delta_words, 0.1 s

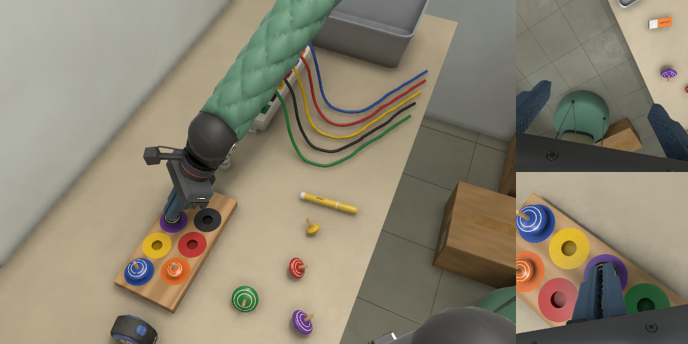R -178 789 486, -46 86 -19, -39 0 92, 4. L 143 546 77, 0 100 0, -39 0 92, 110. Camera 849, -1 81 59, 100 1 0

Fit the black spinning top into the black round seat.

R right 10 up 19 tipaway 0 close 4 L right 0 tipaway 0
